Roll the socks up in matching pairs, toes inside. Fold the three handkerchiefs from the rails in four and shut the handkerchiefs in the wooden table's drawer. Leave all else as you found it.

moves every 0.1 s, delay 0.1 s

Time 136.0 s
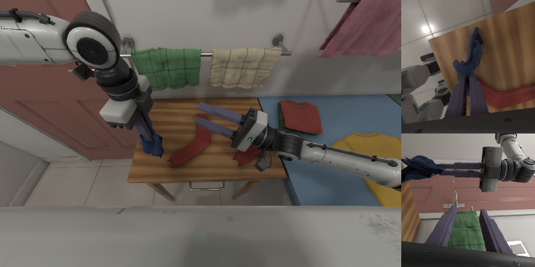C555 R503570319407489536519404519047e630560260 L465586308500600500514500599007e395510283 E500556

R502534493450503510500
R501531489454503509500
R501528485459502508500
R501525485464502507500
R500521485469502507500
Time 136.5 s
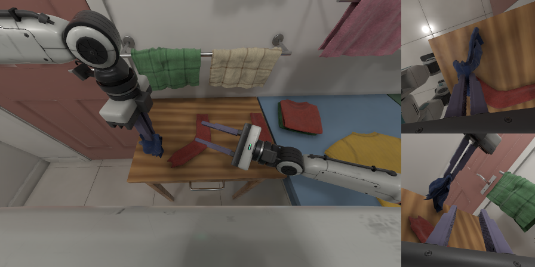C555 R504588314409510541535462586047e631563255 L465585308500600500514500599007e395510283 E500556

R500516486474502506500
R500513488478501504500
R499510490484501503500
R499506493490501502500
R499502496495500501500
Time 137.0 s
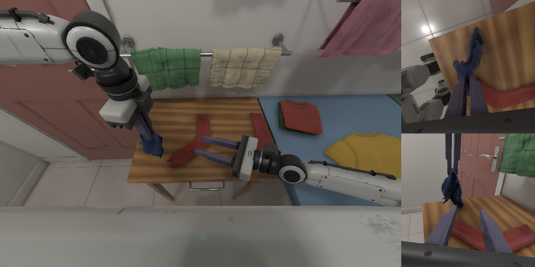C555 R504597307409520537539508592047e632563252 L465585308500600500514500599007e395510283 E500556

R500500499
hold
hold
hold
R496501499500499500500
R492501498501498500500
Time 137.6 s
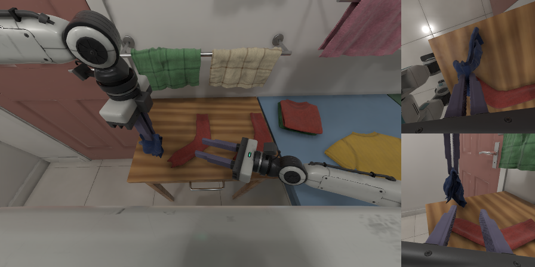C555 R504597306409521536539513591047e632563252 L465585308500600500514500599007e395510283 E500556

R488501497502496500500
R485502496503494500497
R481502496503493501500
R478502495503493501500
R478503494503492501500
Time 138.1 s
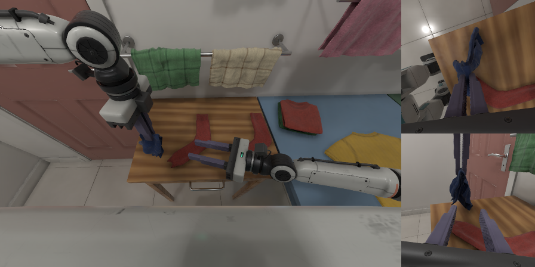C555 R497598304406518529531509595046e628561263 L465585308500600500514500599007e395510283 E500556

R479503494504492501500e482489534
R480503496504492500500e481487533
R480503496503492500500e479488531
R481502496503492500500e478486530
R482502497503493501497e477488527
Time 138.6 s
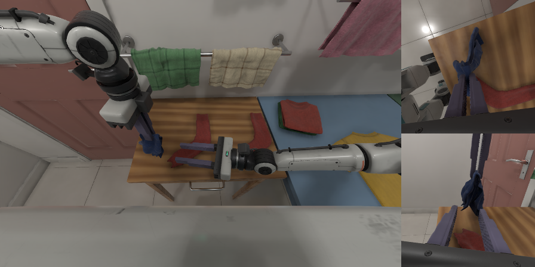C555 R486599301403516517518504598044e618556280 L465585308500600500514500599007e395510283 E500556

R483502498502496500500e482498516
R483502499501499500500e487508506
R483502500
R484503501
R485503501
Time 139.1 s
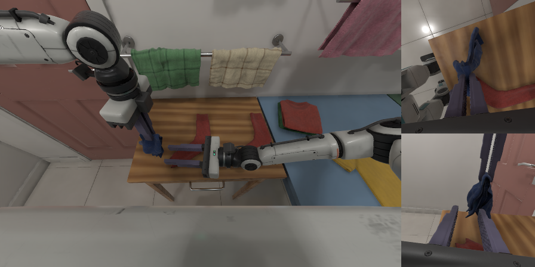C555 R476601300401514510510500600041e608556288 L465585308500600500514500599007e395510283 E500556

R485502501
R486502502
R486501503
R488502503
R490501503
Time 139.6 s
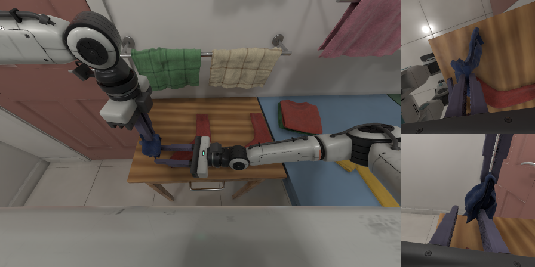C555 R467602301401514510510500599041e602562289 L465586308500600500514500599007e395510283 E500556

R493501502
R495501501
hold
hold
hold
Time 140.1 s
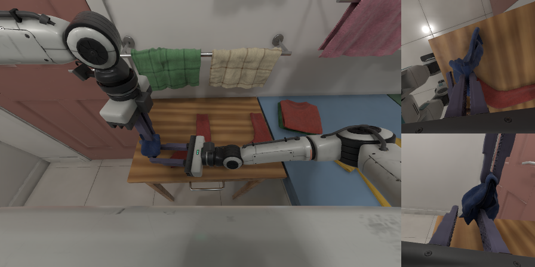C555 R464603302402514510510500599041e599564289 L465586308500600500514500599007e395510283 E500556

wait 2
R501501500
R503503500
R504505501500500499500
R504507500500499498500
R504508500
R503508500500499499500
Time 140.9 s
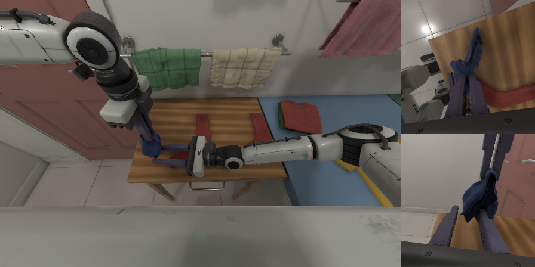C555 R465605302402516510510500600041e600563290 L465586308500600500514500599007e395510283 E500556

R502508499
R500508499500500499503
R498508499500500499500
R495507499
R492506499
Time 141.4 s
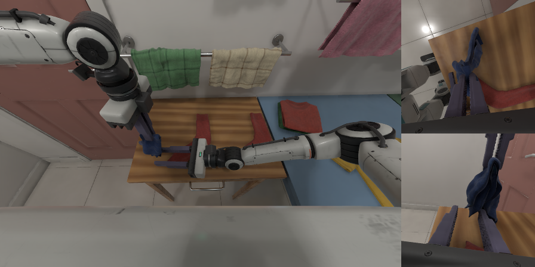C555 R466609301402517509509500600044e598563291 L465586308500600500514500599007e395510283 E500556

R491505500
R490504499
R489503499
R487501500
R485501500
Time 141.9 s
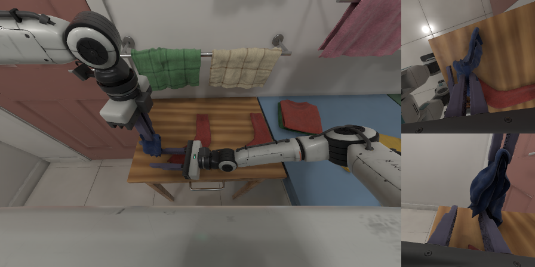C555 R461611301402517509509500600044e594567291 L465586308500600500514500599007e395510283 E500556

R485501501
R485500501
R487501501
R490500501
R494500501
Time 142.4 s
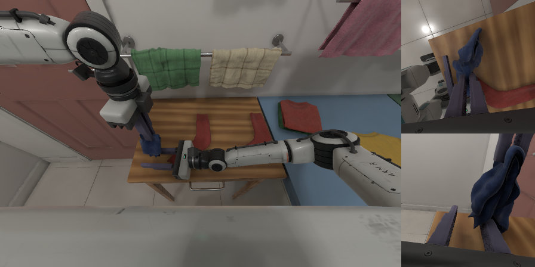C555 R453612301402517509509500600044e588571290 L465586308500600500514500599007e395510283 E500556

R497499500
R498497500500500501500
R499495499
R500493499500500501500
R500492498500500502500
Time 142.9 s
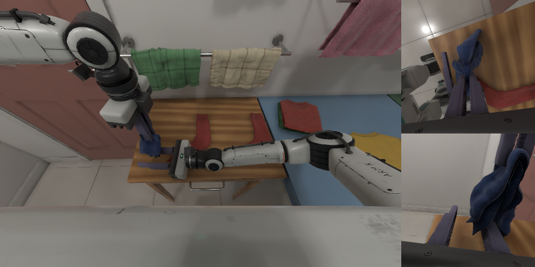C555 R450611301402516509509500600044e586572290 L465586308500600500514500599007e395510283 E500556

R500492498
R500493498
R500494499
R500496499
R500498499500500501500
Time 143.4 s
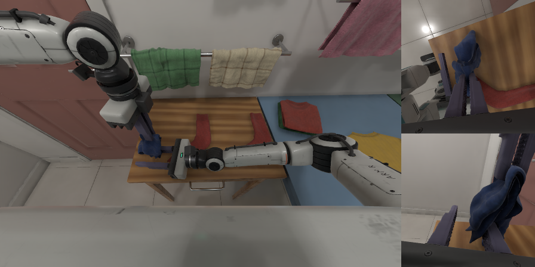C555 R451607300401515509509500600044e588573289 L465586308500600500514500599007e395510283 E500556

hold
hold
hold
hold
hold
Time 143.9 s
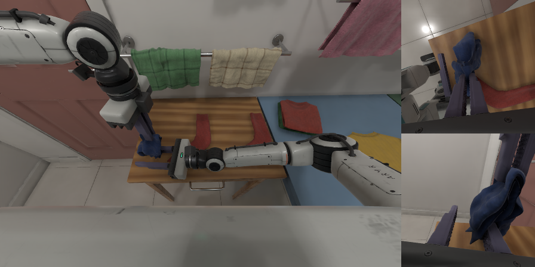C555 R451606300401514509509500600044e588573289 L465586308500600500514500599007e395510283 E500556

hold
hold
R503499500
R506499501
R509499501
R511499500
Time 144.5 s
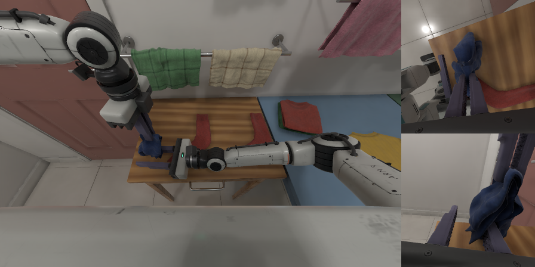C555 R452606300401514509509500600044e589572289 L465586308500600500514500599007e395510283 E500556

R513498500
R514498500
R512498499
R510498499
R507498497
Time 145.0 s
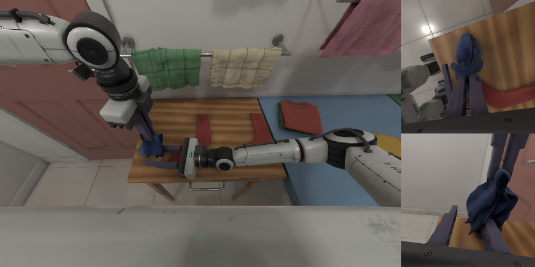C555 R459605300401514509509500600044e595568290 L465586308500600500514500599007e395510283 E500556

R505498497
R503498495
R501498493
R500498492
R499497492
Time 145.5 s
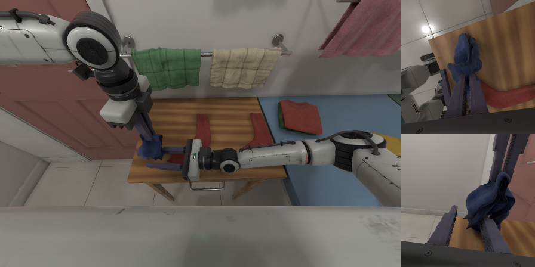C555 R461604298401514509509500600044e598568287 L465586308500600500514500599007e395510283 E500556

R498498492
R497499493
R497499495
R496499497
R493500498
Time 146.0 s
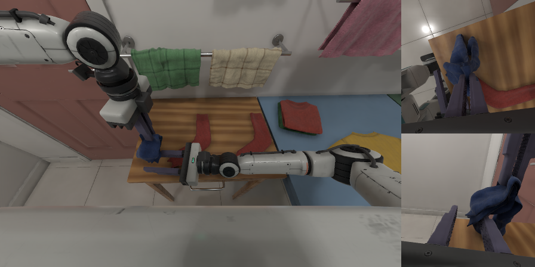C555 R460603294401514509509500600044e599575281 L465586308500600500514500599007e395510283 E500556

R491501499e493517488
R489501499e490519486
R489501501e489519486
R489501502e488515490
R490502502e489510495
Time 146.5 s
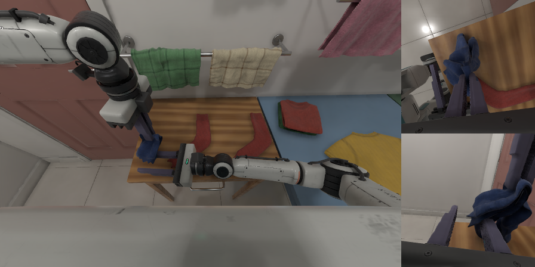C555 R455603294401514508508500600044e595584275 L465585308500600500514500599007e395510283 E500556

R492501501e491505498
R495502502e494502500
R497501501
hold
hold
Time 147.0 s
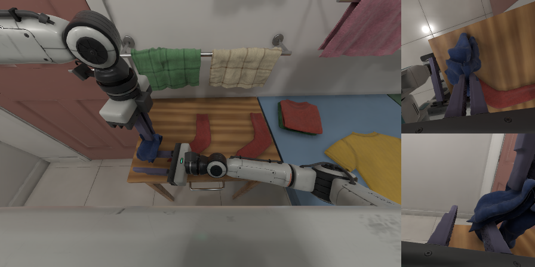C555 R451604294401514508509500600044e591587274 L465585308500600500514500599007e395510283 E500556

hold
R502501500
R505502501
R510502503e509491507
R513503504e510501492
R514503503
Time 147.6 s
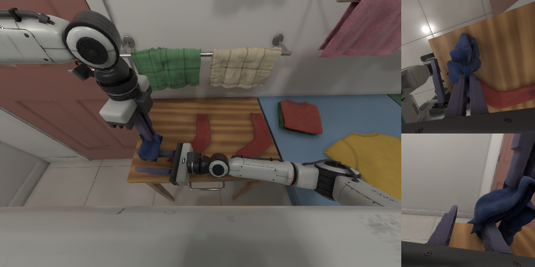C555 R453604295401514509509500600044e593585275 L465585308500600500514500599007e395510283 E500556

R514502502
R515502504
R516502504
R517501503
R517500503
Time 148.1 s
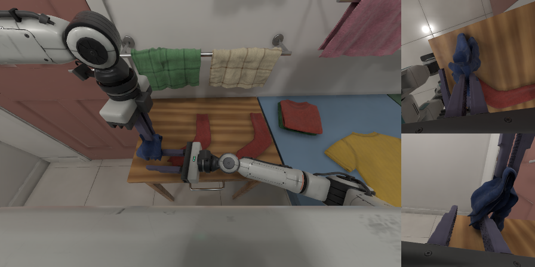C555 R462606297401514508509500600044e599589266 L465586308500600500514500599007e395510283 E500556

R517500503
R518500502
R520500500
R520500499
R521500499
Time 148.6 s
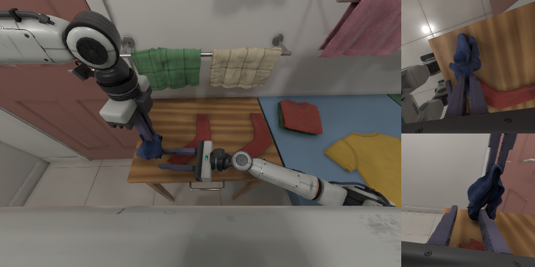C555 R472606298401514509509500600044e605588259 L465586308500600500514500599007e395510283 E500556

R521500499
R516500499
R511500499
R506500500
hold
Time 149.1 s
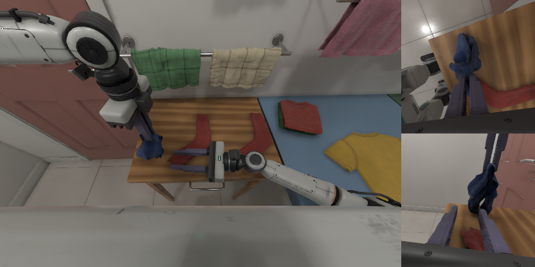C555 R481606298401514509509500600044e612587253 L465586308500600500514500599007e395510283 E500556

hold
L499499505
L499499511
L499499517
R500501500500500499500 L499499521500499500500e505498504
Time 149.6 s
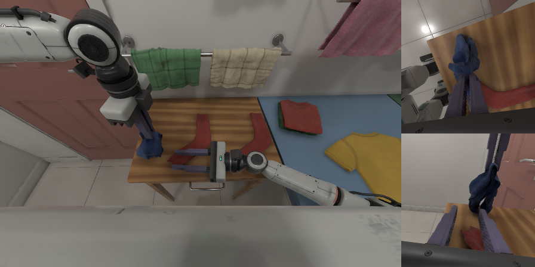C555 R482606298401514509509500600044e612587252 L465585311500600500514500599007e395510284 E500556

L498498524e506497504
R501500501500500499500 L498498524500499500500
R501500501500500499500 L499499521500499500500
R501501501500500499500 L500499518
R500501501500500499500 L500499514501499500500
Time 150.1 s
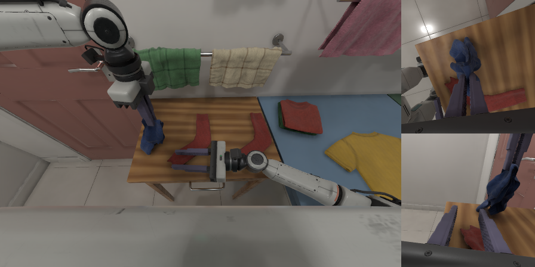C555 R482606298402516509509500600044e613586254 L464584323500600499512501599007e399510287 E500556

R500501501500500499500 L501500511
R500501500500500499500 L501500508500499500500
R501501500500500499500 L501501504500499500500
R501500500500500499500 L502506499
R500500500500500499500 L502512494
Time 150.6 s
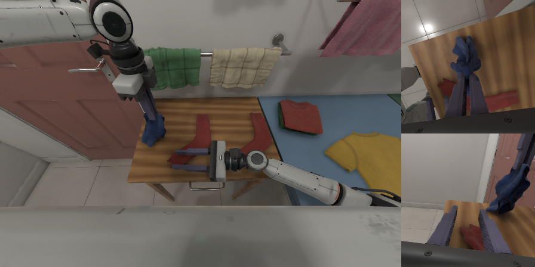C555 R482607298402517509509500600044e613585255 L464584328500600499511501599007e401511288 E500556

R500501501500500499500 L502514491
R501501501500500499500 L502513489
R501501500500500499500 L502511485
R500501500500500499500 L501508483
R500501501500500499500 L501506483
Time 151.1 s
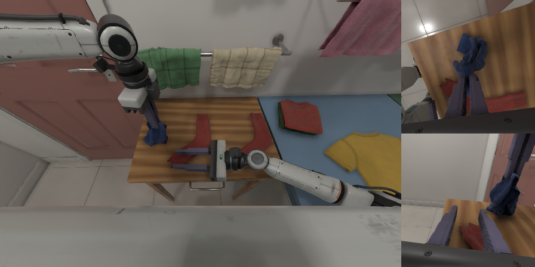C555 R483607298402519509509499600044e614584256 L466591323500600500511500599007e400513288 E500556

R501500501500500499500 L501505482e495498496
R501500501500500499500 L501504482
R500501500500500499500 L500502483
R500501500499500499500 L500502485
L500501487
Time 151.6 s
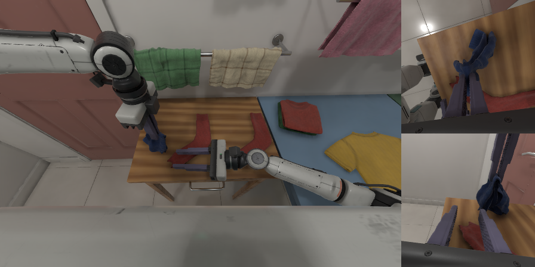C555 R483608299403521509509499600044e614583258 L466594313500600500511500599007e397513286 E500556

R500500501500500499500 L500501490
L500500493
L500500496
hold
hold
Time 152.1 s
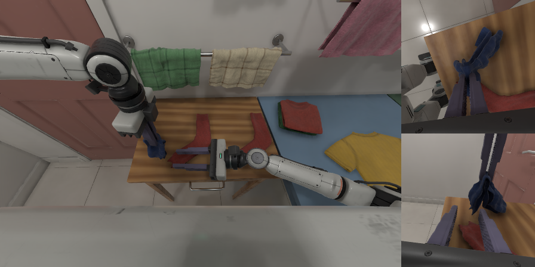C555 R483608299403522509509500600044e614582259 L466594308500600500511500599007e396513285 E500556

hold
hold
hold
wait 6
R500501501500499500500
R499503502
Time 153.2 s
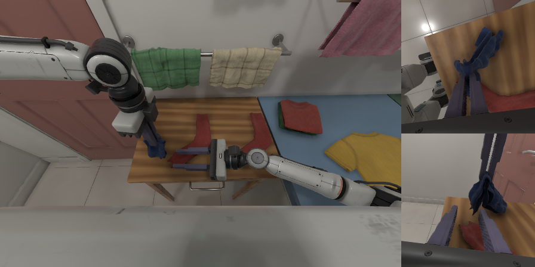C555 R483608299403522508508500600044e614582259 L466594308500600500511500599007e396513285 E500556

R497504504500498500500
R496504504500498500500
R495506505500498500500
R494507505500497500500
R494506506500497500500
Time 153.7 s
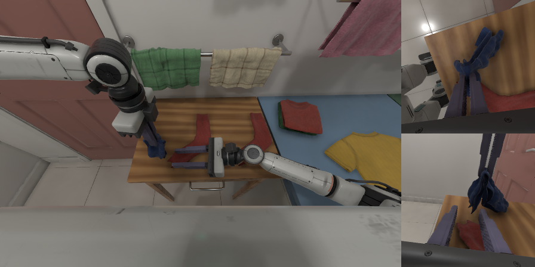C555 R481610301403522505505500600044e611584260 L466594308500600500511500599007e396513285 E500556

R494505505500497500500
R494505503500497499500
R493504502500497499500
R493503502500497500500
R492503502
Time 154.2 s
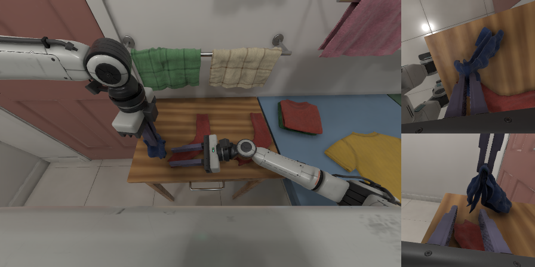C555 R477613303403523499498500600044e606586263 L466594308500600500511500599007e396513285 E500556

R492502501
R491502500
R490501500
R489501500
R490501499
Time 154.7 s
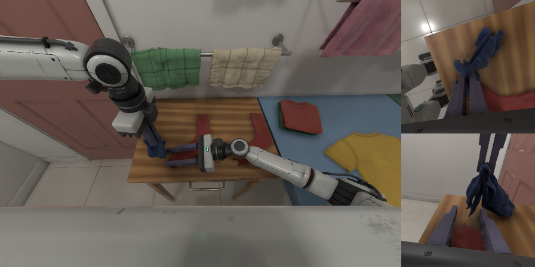C555 R472614303403522498498500600044e601588265 L466594308500600500511500599007e396513285 E500556

R491501499
R491500498
R491500498
R492500497
R493499496
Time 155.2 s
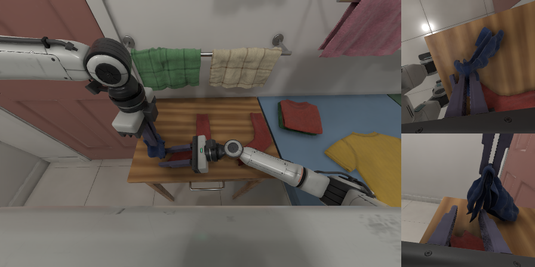C555 R467614302403522498498500600044e598589266 L466594308500600500511500599007e396513285 E500556

R493498496e498498506
R493499497
R493500497
R492500497
R491500498
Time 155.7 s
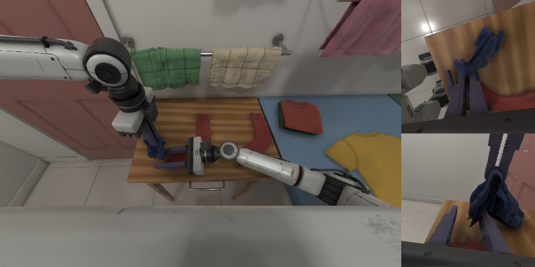C555 R463613300403522498498500600044e596588269 L466594308500600500511500599007e396513285 E500556

R490500498
R490501498
R490501499
R489502499
R489502499
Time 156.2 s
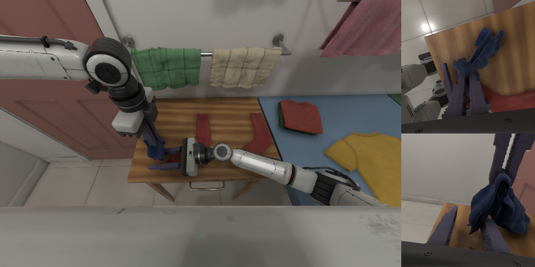C555 R458614299403522498498500600044e592589270 L466594308500600500511500599007e396513285 E500556

R490502500
R491501500
R493501500
R495501500
hold
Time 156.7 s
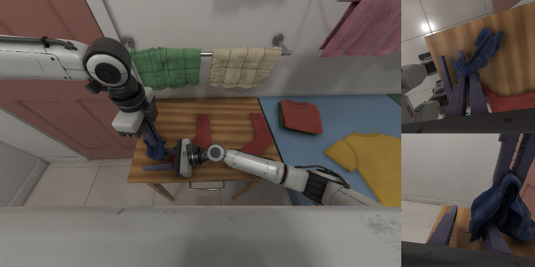C555 R453615299403522498498500600044e587590272 L466594308500600500511500599007e396513285 E500556

hold
hold
R500500502500500500494
R500499503500500500488
R500499503
R500500504500500500482
